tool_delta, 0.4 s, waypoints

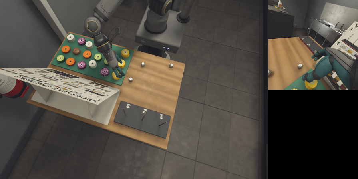R -52 586 321, 39 92 6, 15 0 -99, 58, tips 13 4 105, 18 74 106, 3 75 105. Base. Camera 690, 1 94 34, 100 -1 0

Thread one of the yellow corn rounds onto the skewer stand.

R440492511500499500501t500500500i500500500m500500500 B500500500
